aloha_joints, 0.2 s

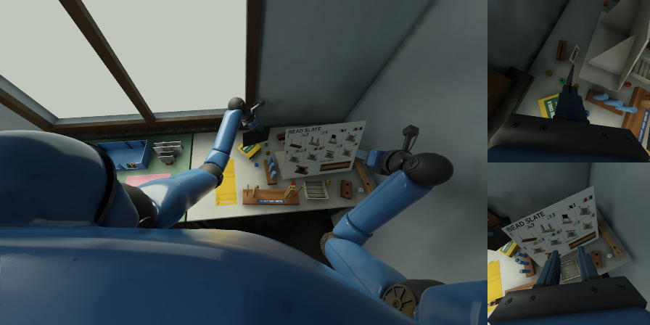R joints 20 15 136 19 -112 166, 522 -305 381, 67 7 -74, 12 -99 1, 34. L joints -1 31 76 27 -85 130, 689 105 208, 34 -46 -82, -81 -59 0, 3. Torso joints 739. Base. Camera 92 23 868, 48 14 -86, 29 -96 0
[-0.018, 0.546, 1.327, 0.475, -1.482, 2.275, 0.04, 0.355, 0.267, 2.382, 0.332, -1.953, 2.898, 0.36, 0.739, 0.000, 0.000, 0.000]

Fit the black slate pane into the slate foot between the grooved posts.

[-0.024, 0.553, 1.313, 0.470, -1.477, 2.277, 0.00, 0.362, 0.270, 2.368, 0.337, -1.946, 2.894, 0.36, 0.739, -0.011, 0.014, -0.002]
